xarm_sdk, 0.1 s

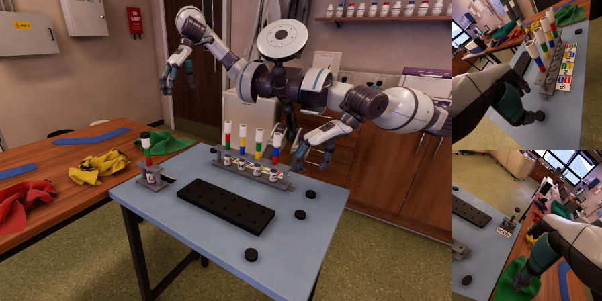R 658 -218 1151, 0 0 -100, 100 0 0, 119, tips 21 -14 152, 30 130 154, 6 130 155. L 642 368 969, -1 -1 -100, -70 71 -1, 52, tips 22 -22 153, 34 -94 155, 9 -94 154. Camera 1387 544 1374, -73 -52 -45, -59 81 1
right.set_servo_cartesian([658.1, -218.0, 1151.5, 179.9, -0.1, 90.0])
right.set_gripper_position(850)
right.move_thumb(21.3, -13.6, 151.9)
right.move_index(30.0, 129.6, 153.6)
right.move_middle(5.7, 130.3, 154.5)
left.set_servo_cartesian([641.7, 368.1, 968.9, -179.7, -0.8, -135.2])
left.set_gripper_position(369)
left.move_thumb(21.6, -21.9, 153.3)
left.move_index(33.9, -94.0, 154.9)
left.move_middle(9.3, -93.9, 154.2)

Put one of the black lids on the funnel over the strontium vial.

right.set_servo_cartesian([658.4, -217.9, 1151.3, 180.0, 0.0, 90.0])
left.set_servo_cartesian([640.8, 377.1, 925.4, -180.0, -0.5, -135.2])
left.move_thumb(21.8, -22.0, 153.3)
left.move_index(33.9, -94.1, 154.8)
left.move_middle(9.3, -94.0, 154.1)
